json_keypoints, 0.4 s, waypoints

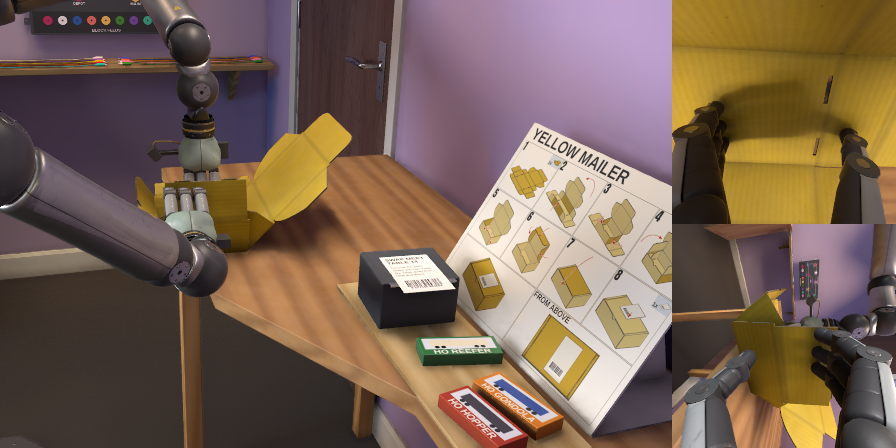R 418 -173 901, 6 99 -12, 1 12 99, 64, tips 0 -42 145, 23 42 146, 0 40 147, -23 40 147. L 481 45 837, 1 -1 -100, 9 100 -1, 126, tips 0 76 145, 23 -74 147, 0 -75 147, -23 -74 147. Base. Camera 258 -1339 1386, 31 87 -38, 95 -32 5
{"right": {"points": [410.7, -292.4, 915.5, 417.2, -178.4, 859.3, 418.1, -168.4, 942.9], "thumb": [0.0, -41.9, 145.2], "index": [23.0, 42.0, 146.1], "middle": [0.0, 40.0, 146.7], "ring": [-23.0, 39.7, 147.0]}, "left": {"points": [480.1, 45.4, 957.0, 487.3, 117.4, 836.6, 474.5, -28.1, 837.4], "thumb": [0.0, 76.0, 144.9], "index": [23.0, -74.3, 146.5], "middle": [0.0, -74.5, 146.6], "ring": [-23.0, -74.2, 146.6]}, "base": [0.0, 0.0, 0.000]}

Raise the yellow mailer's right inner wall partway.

{"right": {"points": [414.1, -253.0, 933.5, 419.5, -148.6, 860.9, 421.3, -126.3, 942.5], "thumb": [0.0, -41.7, 145.4], "index": [23.0, 40.4, 146.3], "middle": [0.0, 40.2, 146.7], "ring": [-23.0, 40.9, 146.0]}, "left": {"points": [476.7, 46.0, 945.3, 482.5, 114.3, 825.1, 470.1, -23.0, 825.5], "thumb": [0.0, 65.3, 148.9], "index": [23.0, -68.9, 148.7], "middle": [0.0, -69.6, 148.6], "ring": [-23.0, -71.9, 147.6]}}
